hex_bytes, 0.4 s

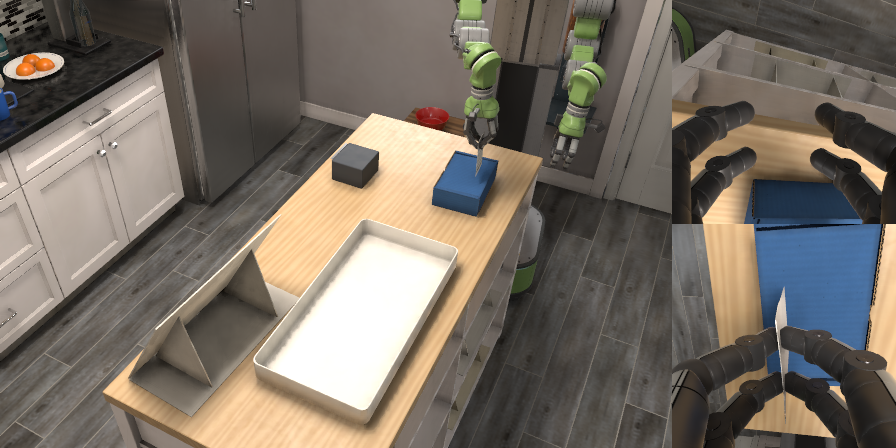R 416 1063 1648, 9 99 -5, -89 11 44, 0, tips 18 -7 146, 18 3 146, -18 5 147, -18 -5 147. L 663 1130 1656, -14 99 -10, -24 -13 -96, 40, tips 19 28 146, 18 -28 146, -18 -28 146, -18 28 147. Base. Camera 2133, 0 64 77, 100 1 0

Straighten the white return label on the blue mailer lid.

7F581693592F7ED7C2FFF80080080080080080080080080080080080063194885D8A2704884C878007CD80080083B8008008398008007B37F9800800800
